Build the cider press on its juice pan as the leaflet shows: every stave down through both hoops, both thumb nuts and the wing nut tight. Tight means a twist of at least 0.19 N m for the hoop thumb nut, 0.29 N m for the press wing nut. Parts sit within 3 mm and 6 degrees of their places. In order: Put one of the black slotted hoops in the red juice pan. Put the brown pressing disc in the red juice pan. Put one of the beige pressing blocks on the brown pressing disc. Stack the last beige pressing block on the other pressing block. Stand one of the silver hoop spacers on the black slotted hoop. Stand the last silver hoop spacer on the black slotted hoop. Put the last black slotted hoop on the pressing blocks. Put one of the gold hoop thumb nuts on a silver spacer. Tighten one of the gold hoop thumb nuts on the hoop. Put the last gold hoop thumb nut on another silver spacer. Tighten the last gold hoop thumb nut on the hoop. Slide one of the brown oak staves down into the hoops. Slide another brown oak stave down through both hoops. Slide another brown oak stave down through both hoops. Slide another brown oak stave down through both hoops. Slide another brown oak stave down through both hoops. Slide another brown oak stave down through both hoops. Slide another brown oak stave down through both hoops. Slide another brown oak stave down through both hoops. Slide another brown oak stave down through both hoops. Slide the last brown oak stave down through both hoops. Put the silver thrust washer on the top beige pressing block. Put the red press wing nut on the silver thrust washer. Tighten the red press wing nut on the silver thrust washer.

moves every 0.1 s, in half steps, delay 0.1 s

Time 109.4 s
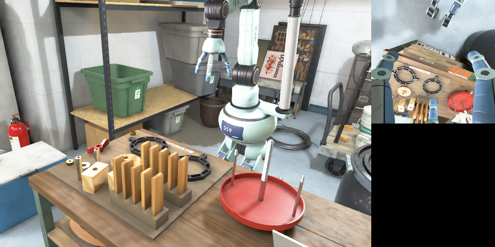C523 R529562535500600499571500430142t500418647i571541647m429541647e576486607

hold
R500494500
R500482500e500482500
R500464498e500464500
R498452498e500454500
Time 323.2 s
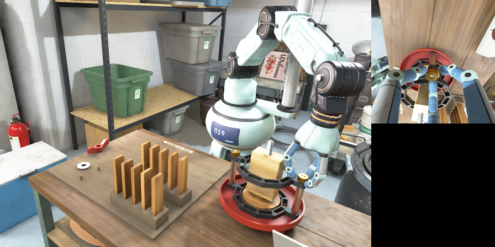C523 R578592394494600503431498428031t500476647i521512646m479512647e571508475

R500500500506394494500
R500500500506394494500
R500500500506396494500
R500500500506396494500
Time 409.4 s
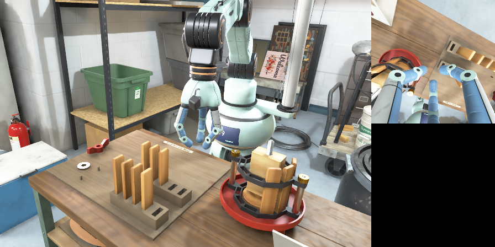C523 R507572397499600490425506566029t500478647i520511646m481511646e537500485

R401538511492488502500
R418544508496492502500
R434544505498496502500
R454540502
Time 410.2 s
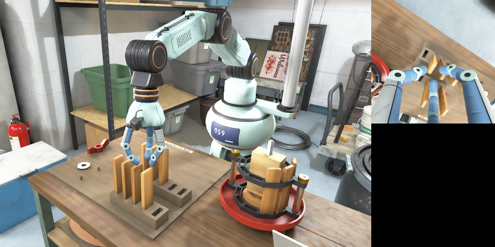C523 R478587400499599485419508558029t500478647i520511646m481511646e521513483

hold
R502520500498498500500t500495499i504502500m495502500
R502540500
R500546500t500496500
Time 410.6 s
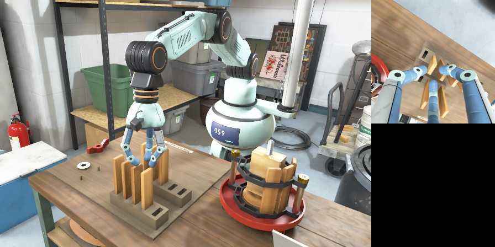C523 R478588400499599484418508557031t500477647i520511646m480512646e522513483

R500538500498500502500
R500522500
hold
hold
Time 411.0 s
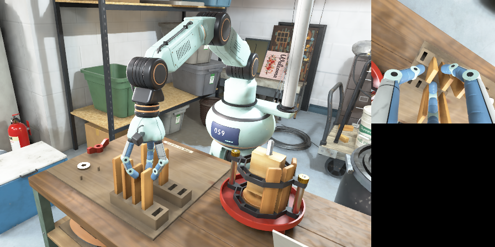C523 R478596399498599483418508557038t500473647i524513646m477513646e521514483

hold
Rt500505500i496498500m504498500
hold
Rt500505500i496498500
Rt500505500i496498500m504498500
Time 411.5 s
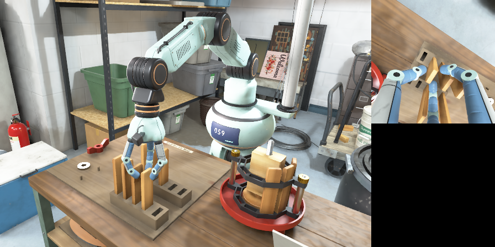C523 R478596399498599483418508557031t500477647i521512646m479512646e521514483

Rt500505500i496498500m504498500
Rt500505500i496498500m504498500
Rt500505500i496498500m504498500
Rt500505500i496498500m504498500
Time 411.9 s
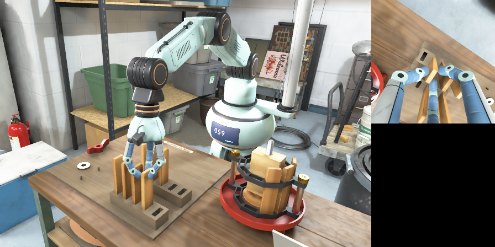C523 R478596399498599483418508557020t500483647i516510647m484510646e521514483

Rt500500499i500499500m504497500
Ri501500500m504497500
Rm505496500
Rt500505499i496497498m503497498
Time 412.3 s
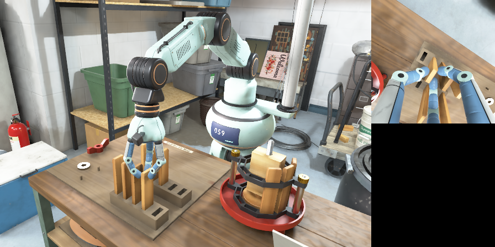C523 R478596399498599483418508557018t500482646i516509647m488508647e521514483

Rt500511496i488493494m509494494
Rt500516493i482490490m515490489
Rt500516492i485489491m515489490
Rt500517491i492490494m510489492
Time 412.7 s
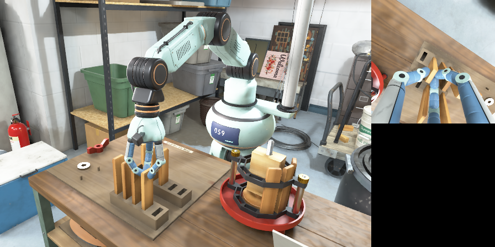C523 R478596399498599483418508557007t500484646i506507643m494507644e521514483

Ri494490495m509489493
Rt500516492i494489495m508488493
hold
R500488500i495488495m507487493
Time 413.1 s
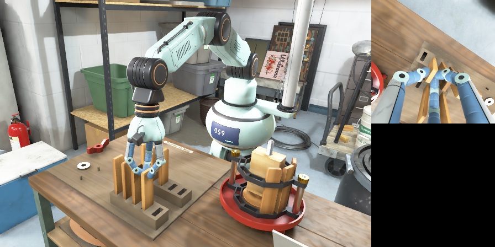C523 R478596399498599483418508557007t500484646i507507643m494507644e521514483

R500466500i489491492m512490491
R504440500500498500500
R508416500502494500500
R528404497502482500500
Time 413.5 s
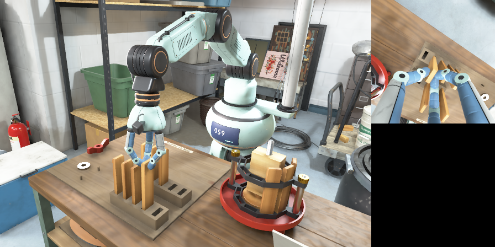C523 R479584399498599484417508555007t500485646i506507643m494507644e523510484

R556414495504462500500
R580426494506444500500
R596432493506434500500
R602440493504430498500
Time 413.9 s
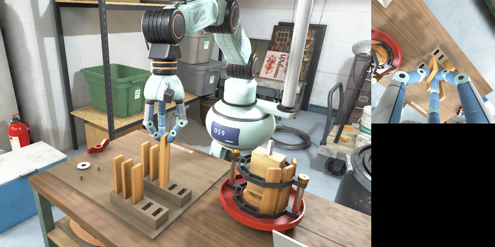C523 R492569399502599486404506527007t500485646i506507643m494507644e528505485

R606444493502428498500
R606452493502426498500
R608458493502424496500
R612466493500424494500
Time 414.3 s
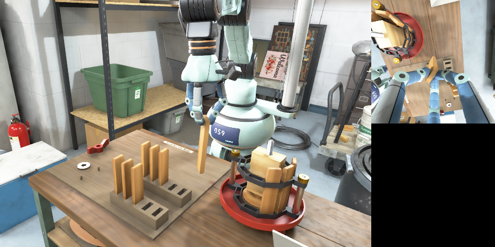C523 R519556398509599492406506465007t500485646i506507643m494507644e540498485

R614474494498424494500
R602490495498436494500
R586508496498456496500
R566522497498474496500
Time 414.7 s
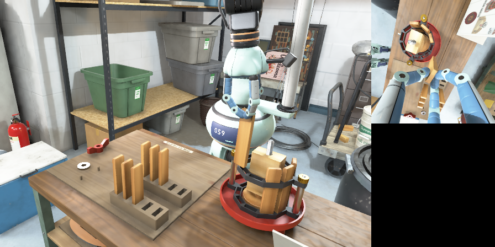C523 R540553397515599497431508428007t500485646i506507643m494507644e547497484

R542524498500488498500
R524520499500496498500
R510510500t500515492i490489492m511489491
hold
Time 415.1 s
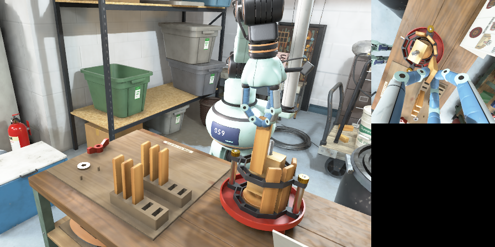C523 R548557397516599497438508422007t500485646i506507643m494507644e551496484

hold
hold
hold
R496508496500498500500
R494516494498496500500
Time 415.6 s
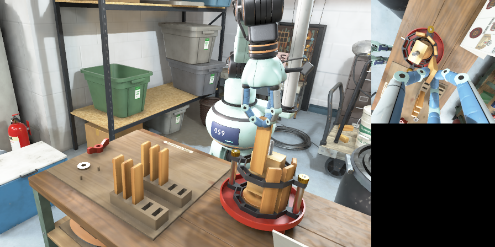C523 R548557397517599497438508422007t500485646i506507643m494507644e551496484

R496514494
hold
hold
R500498502
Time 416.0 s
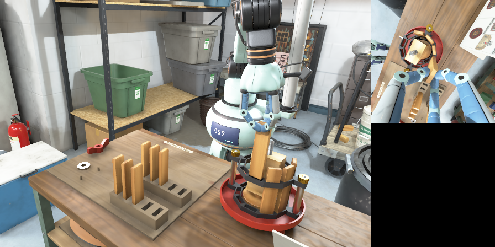C523 R548560396517599497439508421007t500485646i506507643m494507644e551496484

R500500502
R500512502
R500520502
R500516500
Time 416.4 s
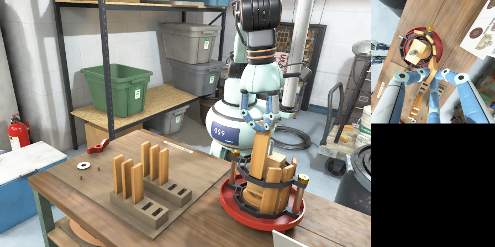C523 R548561397517599497439508421007t500485646i506507643m494507644e551496484

hold
hold
hold
R500520500
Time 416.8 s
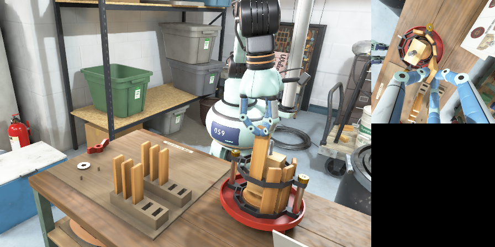C523 R548563396517599497439508421007t500485646i506507643m494507644e551496484

R500542500
R500558500
R500562500
R500564500
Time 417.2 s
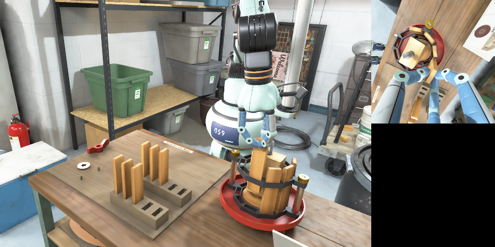C523 R548572396517599497439508421007t500485646i506507643m494507644e550497483

R500562500
R500550500
R500534500
R500526500
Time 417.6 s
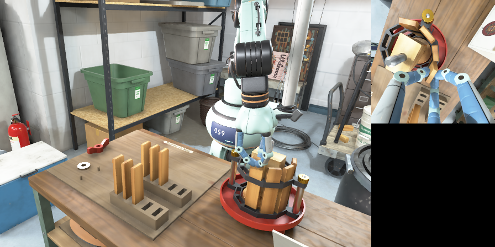C523 R548585396517599497439508421007t500485646i506507643m494507644e550500481

R500524502
R500514500
R500504500
hold
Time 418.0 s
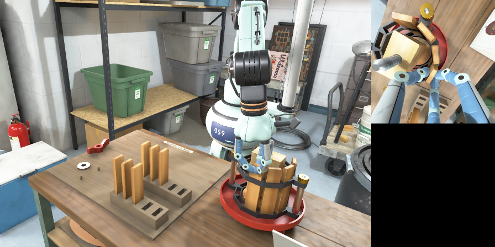C523 R548589396517599497439508421007t500485646i506507643m494507644e550501480

hold
R498500498i490491492m511490491
R496500496t500510495i495494496m506493495
Rt500500498i505499500m495499500
Rt500494500i512504503m487504503
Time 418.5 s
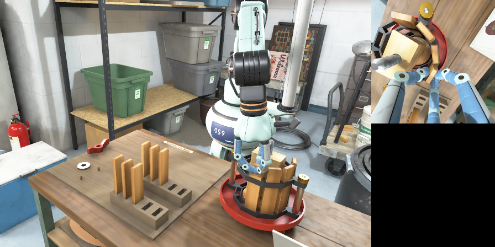C523 R547589396517599497439508421007t500484647i507507643m494507644e550502480

Rt500494500i513504503m486504503
Rt500495501i512504504m488504503
Rt500498500i505502501m495502501
Rm499501500
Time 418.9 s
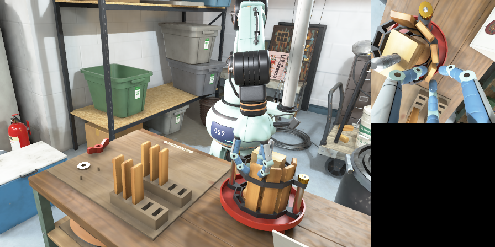C523 R547589396517599497439508421030t500477647i520511647m480511647e549502480

R500496500i499500500
R498480502
R492460504502504500500
R476446509502512500500
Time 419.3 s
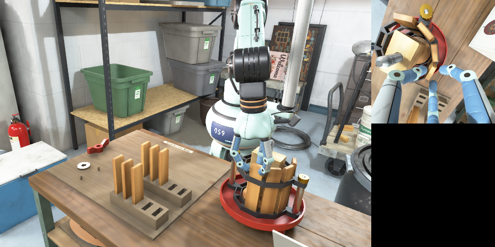C523 R546584396517599497438508422030t500477646i520511647m480511646e549500481

R457442516504520500500
R429452529506532502500
R402466537508544502500
R390474543508552500500
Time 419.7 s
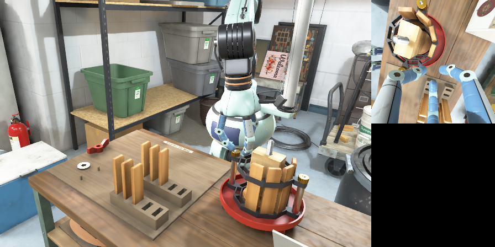C523 R531574402515599497421510439029t500477646i520511647m480511646e544496486

R390482545508554500500
R391494549508560502500
R393506553510570504500
R401524557510578504500
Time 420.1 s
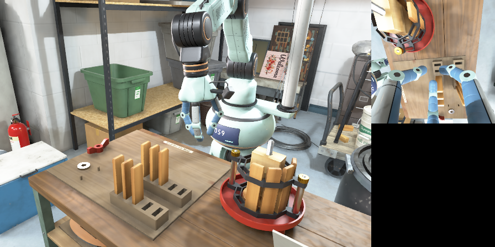C523 R507572412513599496402512483029t500477646i519511647m480511646e534494492

R409540560510584502500
R427548555508582502500
R444552547506574504500
R462544538504556504500
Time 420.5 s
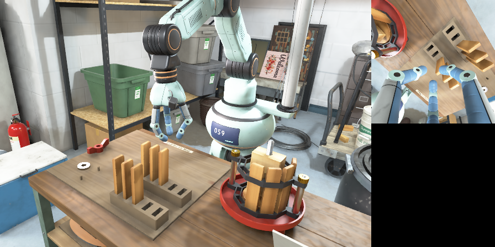C523 R490582424509600496410510543029t500477646i519511647m480511646e527493497

R477530525504538502500
R489516511502520500500
hold
hold
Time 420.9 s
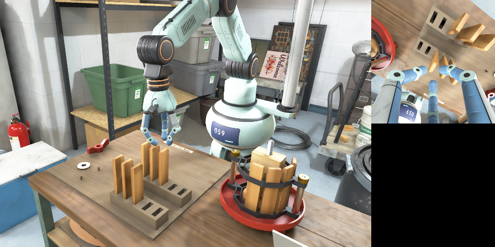C523 R486587427508600495419509558029t500477646i519511647m480511646e526493498

hold
R500522500500498502500t500496500i504502500m496502500
R500542500
R500546500500498502500
